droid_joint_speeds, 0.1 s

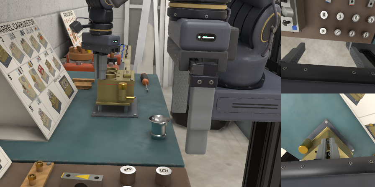R joints -38 50 -7 98 -16 44 -6, 418 33 902, 0 0 -100, 78 -62 0, 7. L joints 39 14 -23 93 -5 57 -59, 260 587 988, 0 0 -100, 0 -100 0, 110. Torso joints 542. Base. Camera 331 936 1128, -4 -95 -30, -100 3 5

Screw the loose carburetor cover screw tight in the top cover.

[-0.33, 0.04, -0.48, 0.03, 0.57, -0.11, 1.62, 1.00, 0.00, 0.00, 0.00, 0.00, 0.00, 0.00, 0.00, 0.00, 0.000, 0.000, 0.000, 0.00]
